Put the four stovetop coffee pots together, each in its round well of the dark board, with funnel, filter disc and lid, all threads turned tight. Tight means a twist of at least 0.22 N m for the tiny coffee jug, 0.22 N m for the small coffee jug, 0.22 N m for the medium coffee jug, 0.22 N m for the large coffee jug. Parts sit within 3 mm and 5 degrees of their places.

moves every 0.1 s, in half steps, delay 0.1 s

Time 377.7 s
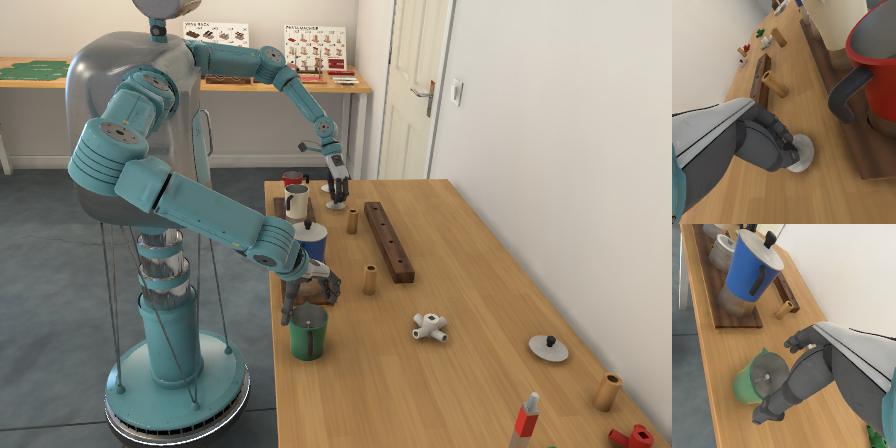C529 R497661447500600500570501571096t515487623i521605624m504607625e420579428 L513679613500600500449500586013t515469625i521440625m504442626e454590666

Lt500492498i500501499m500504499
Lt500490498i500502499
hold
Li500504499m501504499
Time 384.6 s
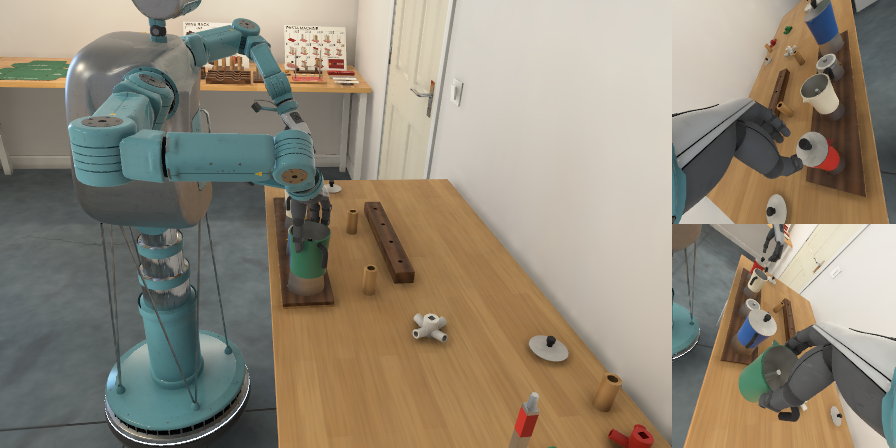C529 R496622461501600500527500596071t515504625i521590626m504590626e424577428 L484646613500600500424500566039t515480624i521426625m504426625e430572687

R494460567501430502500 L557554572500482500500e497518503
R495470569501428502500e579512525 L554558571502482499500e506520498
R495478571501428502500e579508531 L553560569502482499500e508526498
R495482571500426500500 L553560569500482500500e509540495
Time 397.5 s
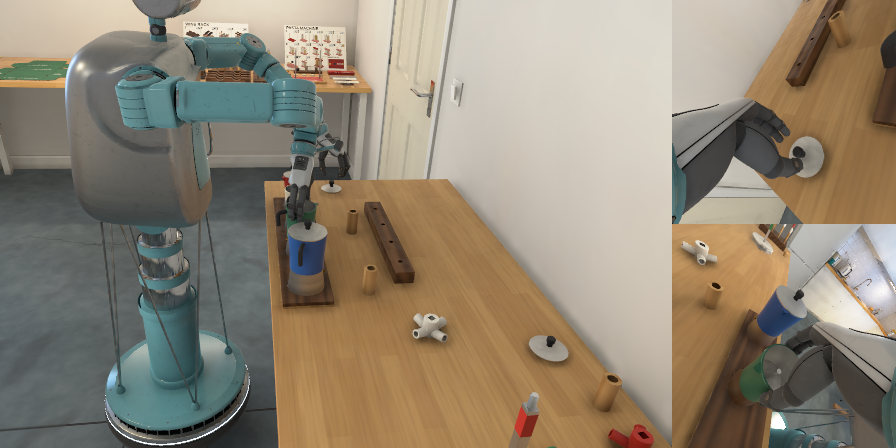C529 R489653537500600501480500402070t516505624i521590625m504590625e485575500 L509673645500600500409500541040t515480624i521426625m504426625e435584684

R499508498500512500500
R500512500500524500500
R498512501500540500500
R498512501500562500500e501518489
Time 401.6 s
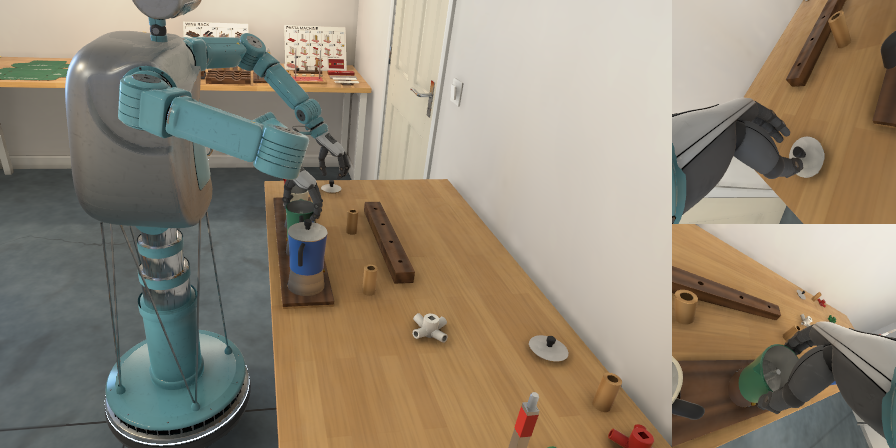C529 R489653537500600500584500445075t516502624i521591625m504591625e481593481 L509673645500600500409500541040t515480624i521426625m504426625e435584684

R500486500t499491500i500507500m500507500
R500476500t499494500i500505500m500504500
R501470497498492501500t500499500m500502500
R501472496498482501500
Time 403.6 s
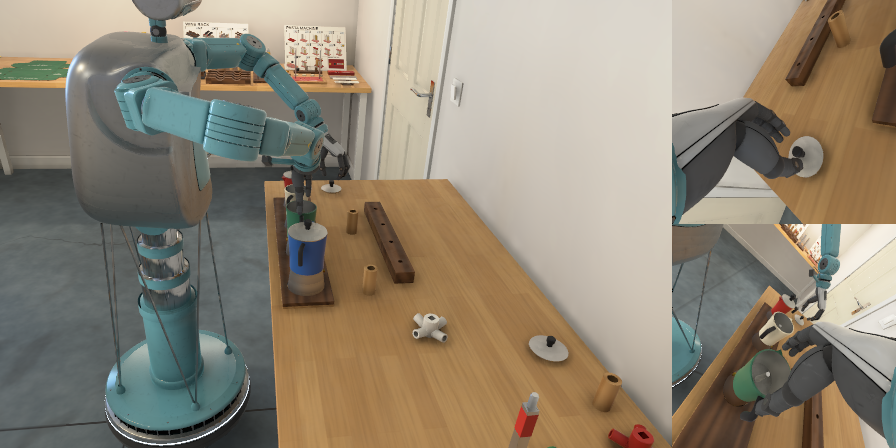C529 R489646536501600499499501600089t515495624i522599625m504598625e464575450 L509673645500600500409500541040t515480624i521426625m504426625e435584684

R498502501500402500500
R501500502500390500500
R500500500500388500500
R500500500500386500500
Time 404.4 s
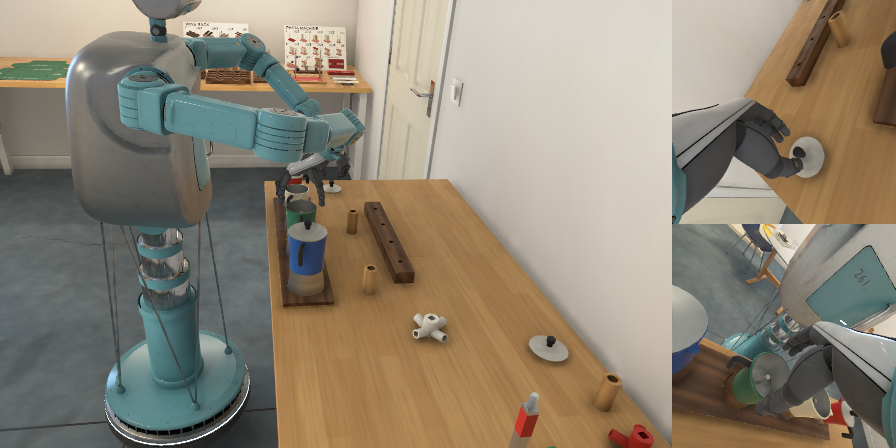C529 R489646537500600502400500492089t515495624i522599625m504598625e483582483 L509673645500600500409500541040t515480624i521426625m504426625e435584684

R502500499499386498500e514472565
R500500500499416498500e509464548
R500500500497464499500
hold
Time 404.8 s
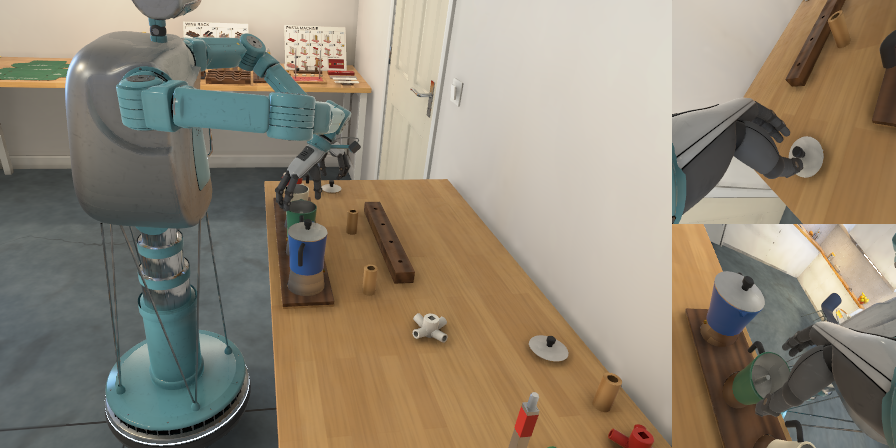C529 R489646537499600501427500432089t515495624i522599625m504598625e485578493 L509673645500600500409500541040t515480624i521426625m504426625e435584684

R502502499500500500500
hold
Rt500501500
R498508501t500506500i500495500m500495500
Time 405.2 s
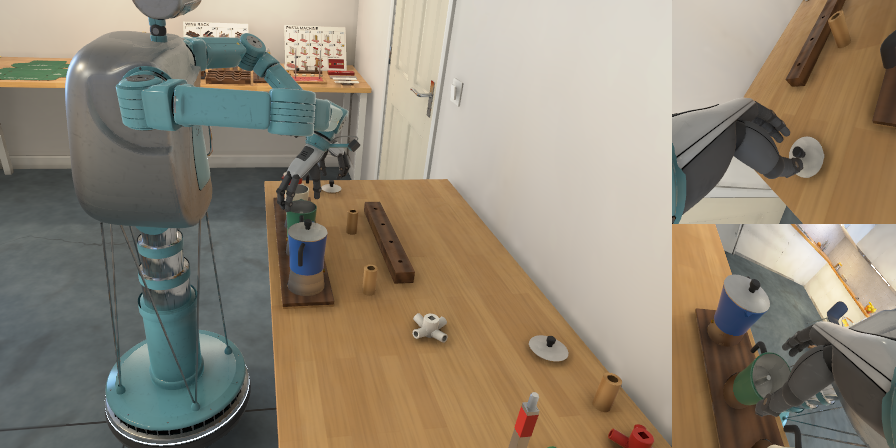C529 R489646537499600501429500429089t515495624i522599625m504598625e485577493 L509673645500600500409500541040t515480624i521426625m504426625e435584684

R499522503
R499532503t500505500i500495500m500495500
R499536503t500505500i500495500m500495500
R500526500t500501500i500495500m500495500
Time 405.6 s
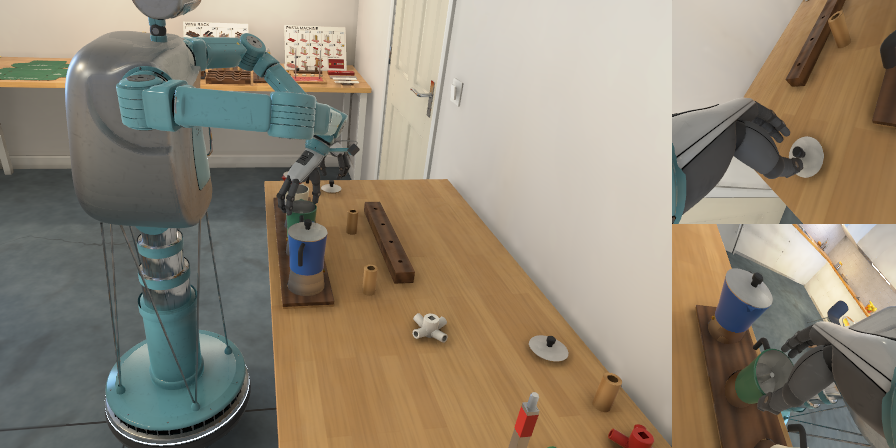C529 R489650537499600501429500430078t515500624i521594625m504594625e485580494 L509673645500600500409500541040t515480624i521426625m504426625e435584684

Ri500495500m500495500
R500502500i500501500m500495500
Rt500511501i499495501m500498500
Rt501527499i499485500m500494499
Rt502540494i499475498m500489498
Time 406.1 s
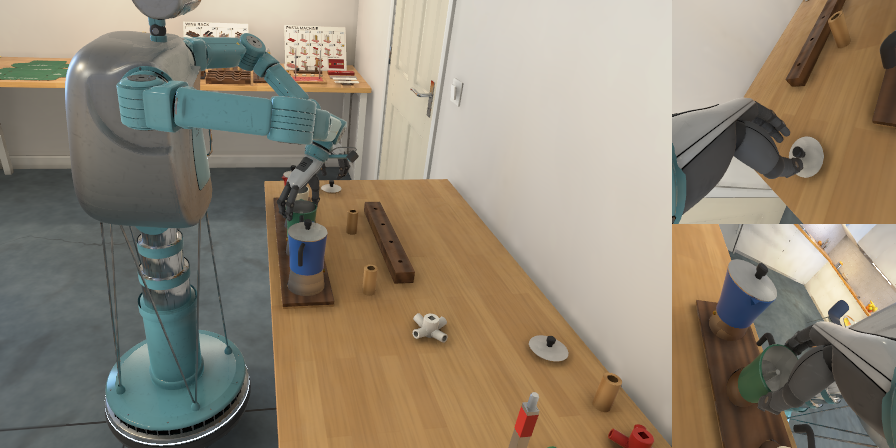C529 R489653537499600501429500430072t515503624i521590626m504589625e485582495 L509673645500600500409500541040t515480624i521426625m504426625e435584684

R500504500500506500500t503540493i499474497m501487498
R499510498500516500500t503540493i499473497m501486498
R497512499500530500500
R497514499500546500500i499474497e498508482
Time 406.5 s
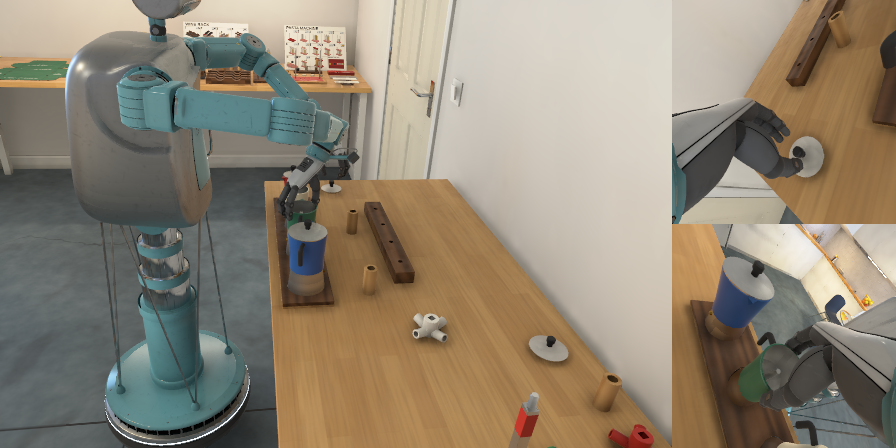C529 R489654537500600501421500438069t515505624i521589626m504588625e485583493 L509673645500600500409500541040t515480624i521426625m504426625e435584684

R497518499500568500500e494510466
R497520497500592500500e489516447
R497522497500606500500e482520430
R497524499501610502500e475518420
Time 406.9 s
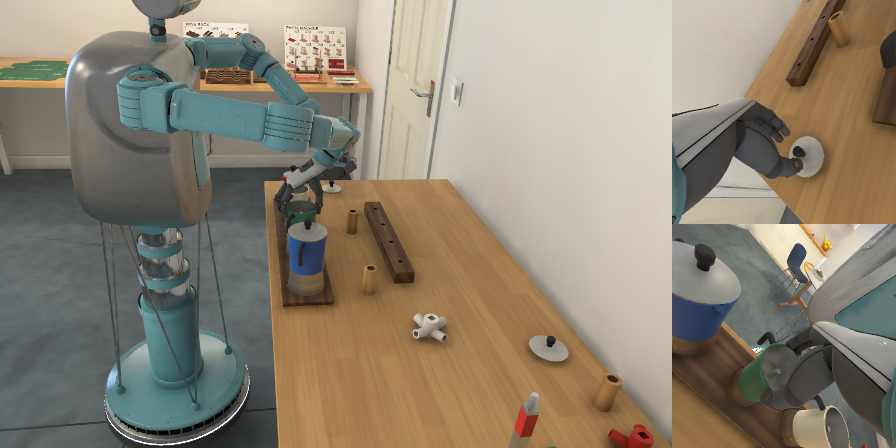C529 R488654537501600501401501486069t515504624i521588625m504588625e483583487 L509673645500600500409500541040t515480624i521426625m504426625e435584684

R497526499501610502500e470514417
R497526497500610500500e461510412
R497524497500610500500e456504413
R497524497501610502500e452498421
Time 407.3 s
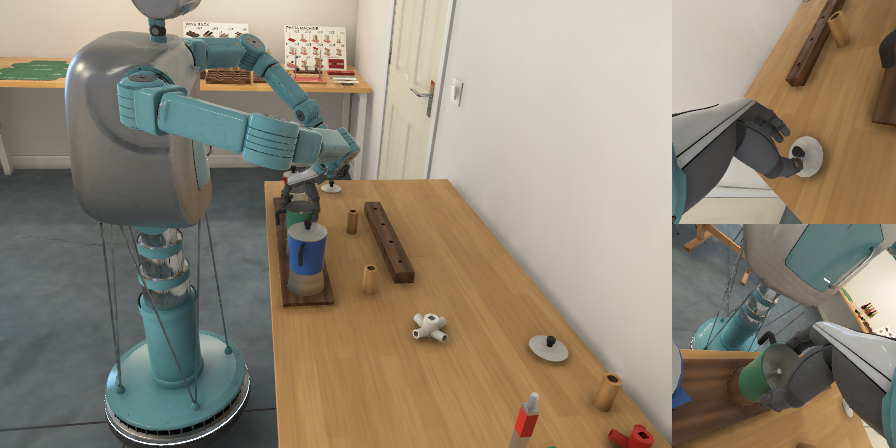C529 R488654537502600501422501563069t514504624i521588625m504587624e477584469 L509673645500600500409500541040t515480624i521426625m504426625e435584684

R497524497501602502500e457490436
R497524497501588502500e467484456
R497524497499580503500e479474473
R497524497499570503500e486474483
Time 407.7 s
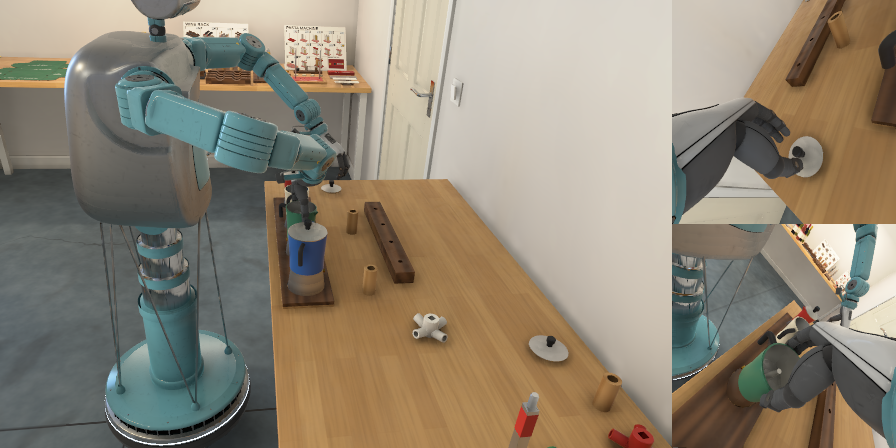C529 R489655537502600500483500598068t514504624i521588625m504587624e468580455 L509673645500600500409500541040t515480624i521426625m504426625e435584684

R497524497501560502500e494478494
R495524497501554502500e497492497
R495524497499552503500e493522490
R495524497499562504500
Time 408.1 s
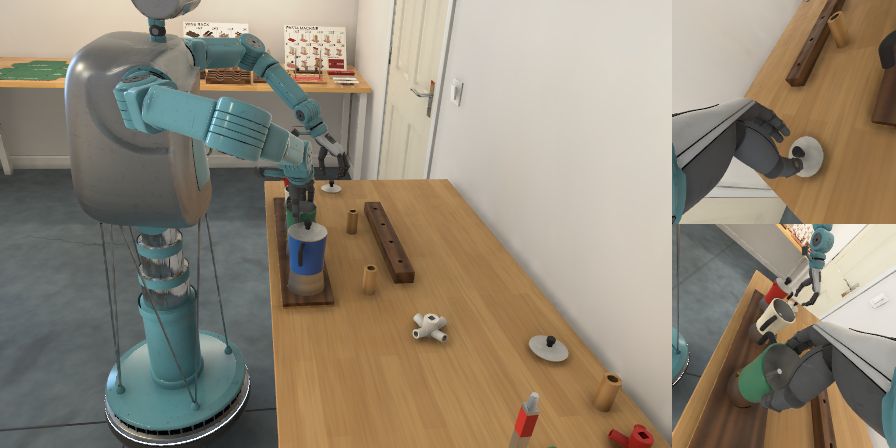C529 R488655537502600500526500596068t513504624i521588625m504587624e466574452 L509673645500600500409500541040t515480624i521426625m504426625e435584684

R495524497499576503500
R497524497499586503500
R497524497501596502500
R497524499501606502500e536560554
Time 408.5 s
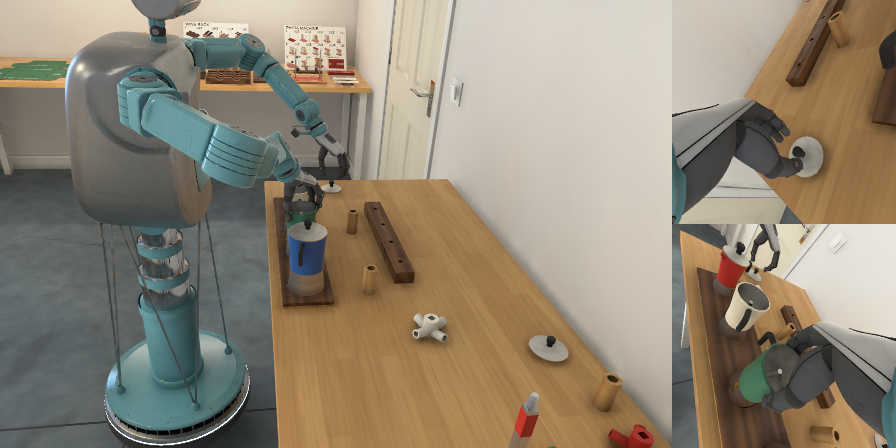C529 R488655537501600499574500567068t512505624i521588625m504588624e464584450 L509673645500600500409500541040t515480624i521426625m504426625e435584684

R497524499501612502500e551558580
R497524499499612503500e549562596
R499524496499612503500e540566601
R497524497499604503500e535544596
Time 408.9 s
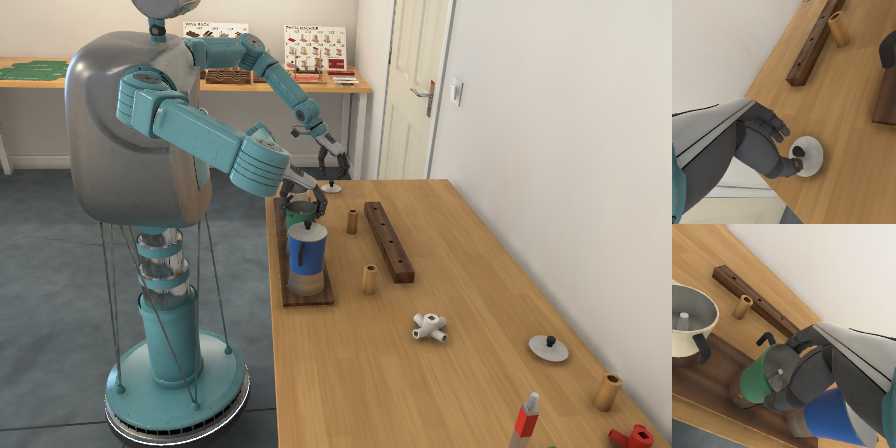C529 R489655538501600500598500482068t509505624i522588625m504588624e475598470 L509673645500600500409500541040t515480624i521426625m504426625e435584684

R495524497497566503500e522522564
R497524497497526503500e507512527
hold
R502502499500500500500
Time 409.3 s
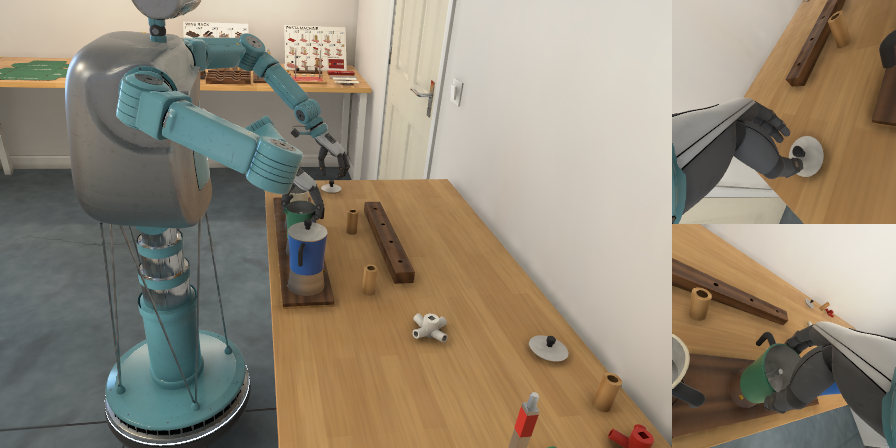C529 R489655538501600500589499455068t508505624i523588625m505589624e478599478 L509673645500600500409500541040t515480624i521426625m504426625e435584684

hold
R502504499t506540494m500487499
hold
hold
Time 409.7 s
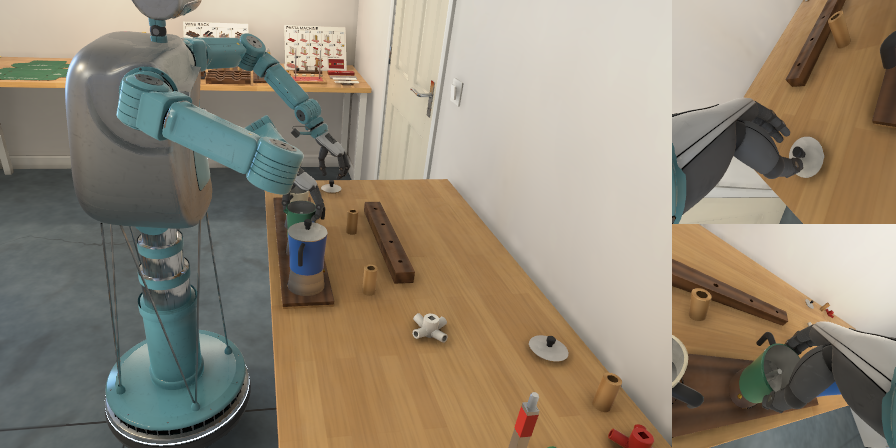C529 R489655537501600500590499456069t511505624i522588625m504588625e478599478 L509673645500600500409500541040t515480624i521426625m504426625e435584684

Rt504535496i499479499m500489499 L500518500t500498500m500502500
R500506500t501515500i499491500m500496500e504490501 L500534500t500495500i500504500m500505500
Rt500499500i500501500m500501500e506484505 L500534500t500495500m500505500
R500504500t500499500 L502526499t500495500i500504500m500505500
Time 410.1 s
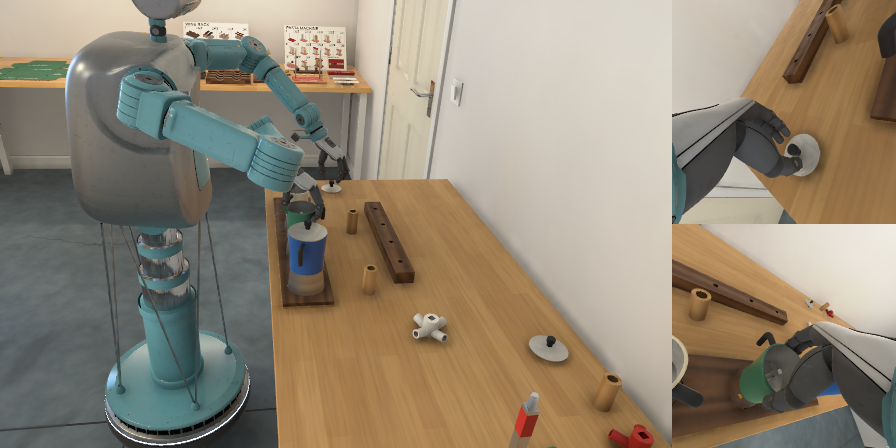C529 R489655537501600500590499456071t510503624i522589625m504589625e479597478 L509678645500600500409500541032t515477624i521428625m504430625e436587683

Rt501499500i500502500m500502500 Lt500496500i500504500m500505500
Rt501499500i500502500m500502500 L500504500t500496500m500505500
Rt501496500i500504500m500504500 Lt500496500i500504500m500505500
R500498500t502491500i500509500m500509500e503492501 Lt500496500i500504500m500505500
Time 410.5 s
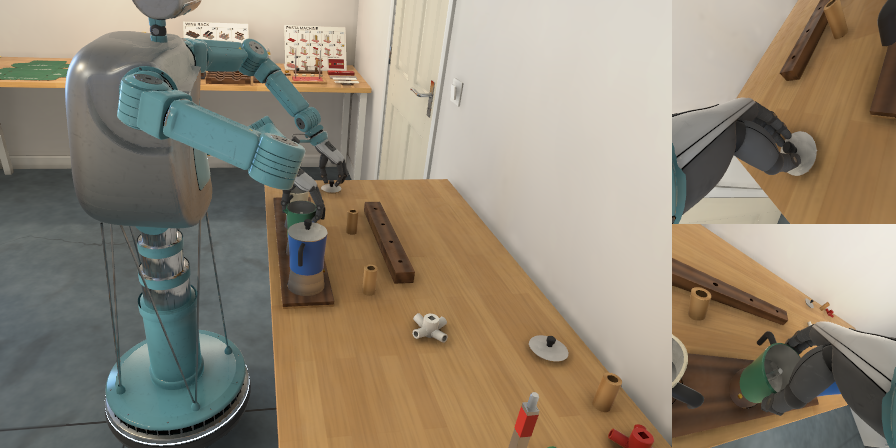C529 R489655537500600500590499456076t511501624i522592625m504592625e479597478 L509679645500600500409500541023t515472624i521433625m504436625e437588683

R500490500t503492500i499508500e507482502 Lt500496500m500505500
R500478500t503496500i499504500e508472499 Lt500496500i500504500m500505500
R500460500e510452505 Lt500496500m500505500
R500446500501500502500e511434503 Lt500495500i500504501m500506500
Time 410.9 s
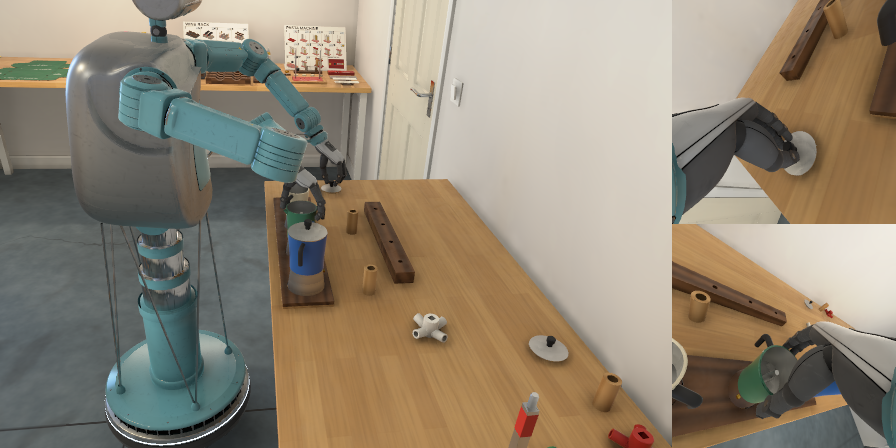C529 R489650537501600500590499456091t514494624i521599625m504599625e480591479 L509679645500600500409500541013t516468625i521437625m504441626e437588683

R500454500e507442502 Lt499500500i500504501m500501500
R502470499e503462501 Li500505500
R500486500e501482504 Lt500495498i500502498m501503498
Lt501489497i500503498m501505498
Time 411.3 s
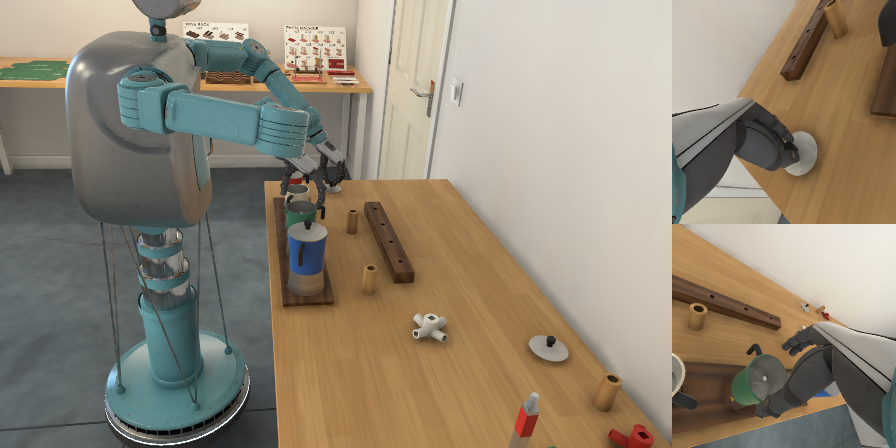C529 R489643537500600500590500456091t514494624i521599625m504600625e481582479 L509679645500600500409500541012t515469625i521440626m504442626e437588683

hold
hold
R502492499t501508500i500494500m500494500 L499484498i500504499
R502486499t501513500i500488500m500488500e501478502 L500462494
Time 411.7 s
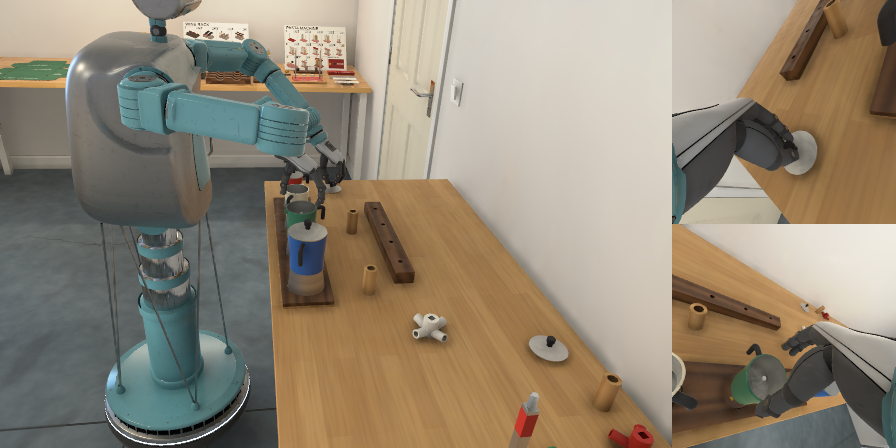C529 R489642537500600500590500456087t514496624i521598625m504598625e481581479 L509678645500600500409500541010t516466624i521439625m504443626e436587683

R500482500t501514500i500488500m500488500e501468504 L501438477
R498484501t500513500i500488500m500488500e501476502 L498422454500502500500
R498490501t500514500i500488500m500488500e501486502 L495422432500504500500
Rt500506500i500489500m500488500 L495432418500506500500
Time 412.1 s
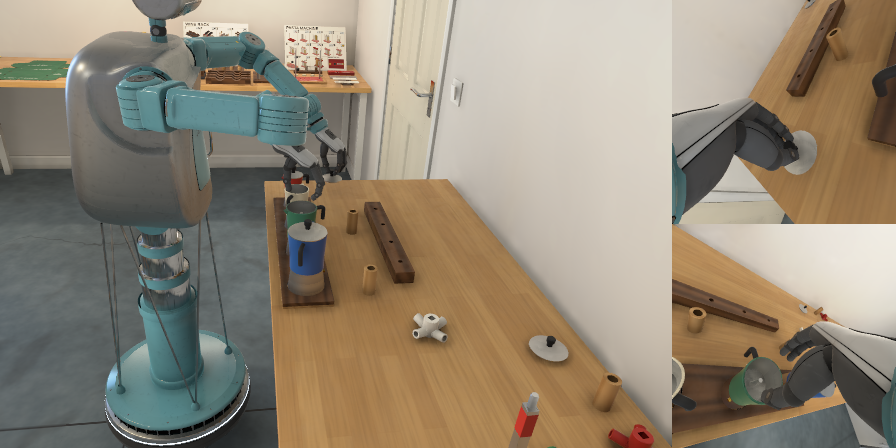C529 R489639537500600500590500456054t515513624i521581625m504582625e482576479 L509663636501600500410501543010t516466624i521439625m504443626e435581684

Rt500504500i500499500m501500500 L496444409t500490497i499505498m500505498e531478478
Rt500499500i500499500m500499500 L497448404500504500500t501489497i499506498
Rt500503500i500498500m500497500 L496452403500506500500t501490497i500505498
Rt500501500i500498500m500499500 L494454401499506503500t500491498i500504499
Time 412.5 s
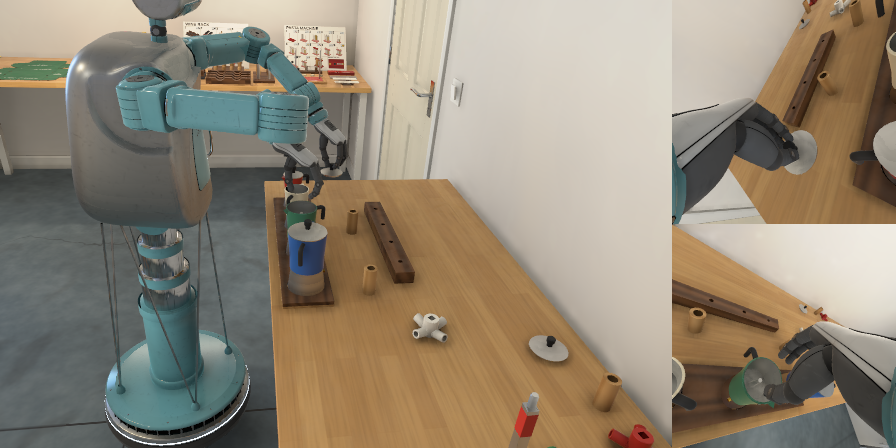C529 R489639537500600500590500456046t515516624i521577626m504577625e482576480 L508651616501600500411501546010t516466624i521439625m504443626e442577679

Rt500505500i500496500m500498500 L494454403499506503500
Rt500499500i500499500 L496458409500506500500t500492498e542474453
Rt500503500i500497500m500498500 L497468430
Rt500501500i500500499 L498478453
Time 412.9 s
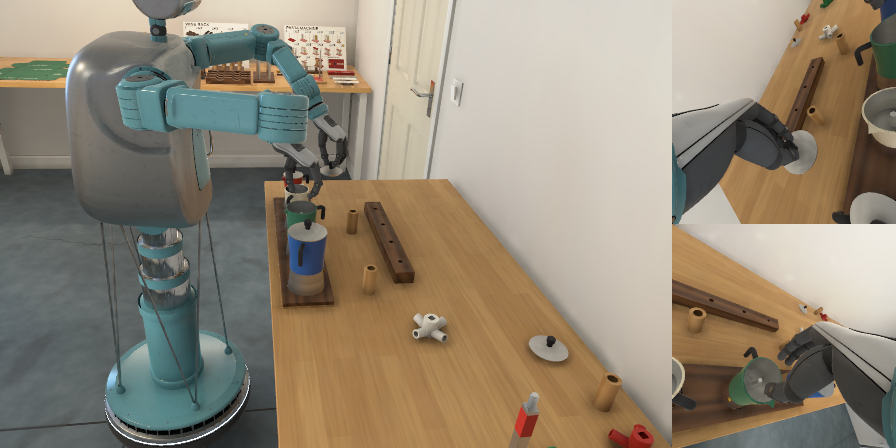C529 R489639537500600500590500456042t515518624i521574626m504576625e482576480 L507643598500600500413500549010t516466625i521439625m504443626e450573672

Rt500503500i500498500 L499490477498502501500
Rt499500500i500501500
Rt500499500
Rt500499500
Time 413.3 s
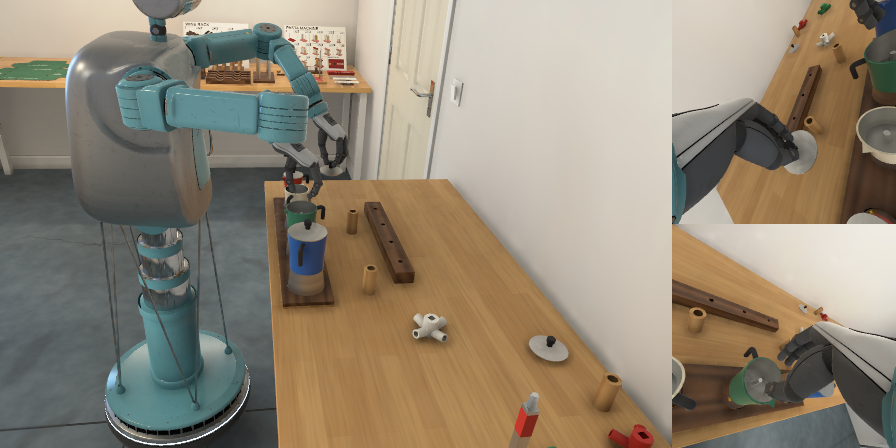C529 R489639538500600500590500456040t515520624i521574625m504575625e482576480 L507641594500600499413500550010t516466625i521439625m504443626e452572668

hold
B499495505
B498487514
L499500498502500499500 B497478525
B496469535
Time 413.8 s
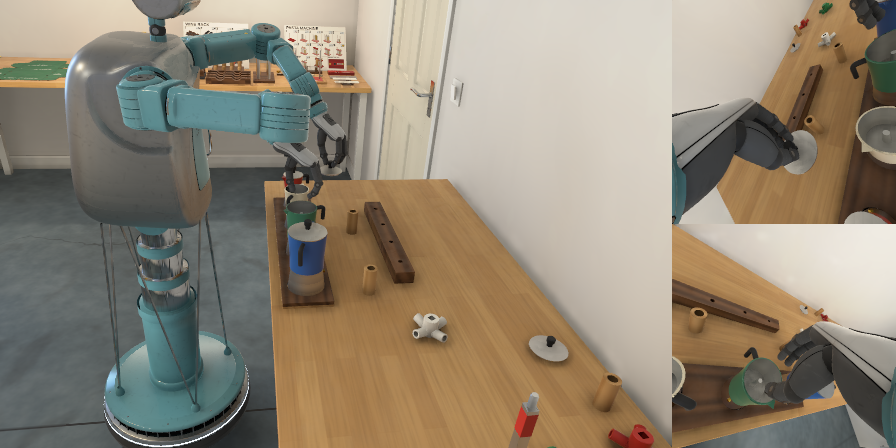C529 R489639537500600500590500457040t515519624i521574625m504575625e483576479 L506641594500600499412500548010t516466625i521439625m504443626e450572667

B495460543
B494453551
R501500497 B493447558
B493442563
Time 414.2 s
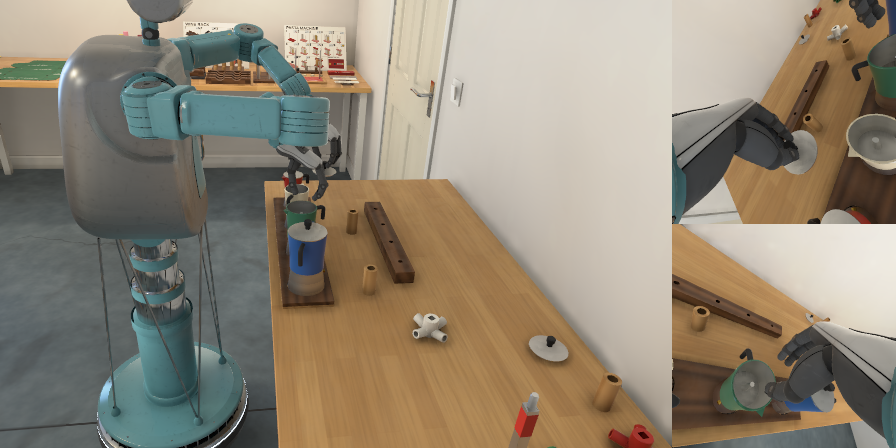C529 R492639533500600500596500472040t515519624i521574625m504575625e497576474 L501641592500600500406500534010t516466625i521439625m504443626e432572653

B493438568
B493436571
B494434572
B494434572
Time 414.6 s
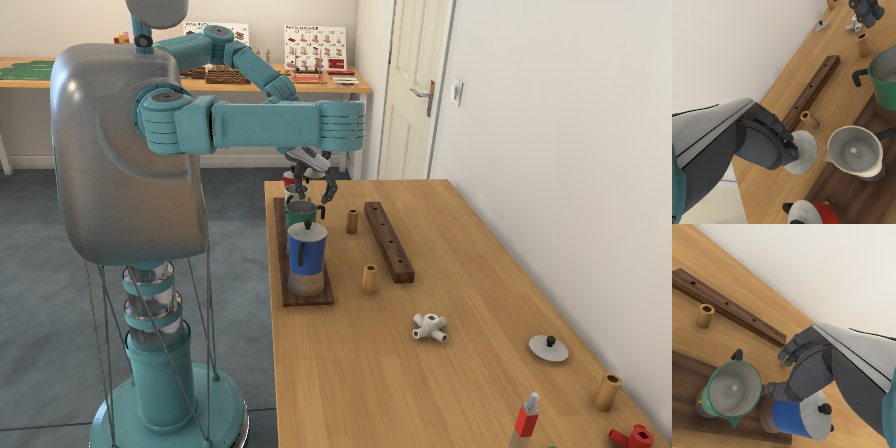C529 R497639528500600500600500490040t515519624i521574625m504575625e511576471 L494641587500600500401500516010t516466625i521439625m504443626e417572637

B493435571
B493438569
B494442565
B494447559
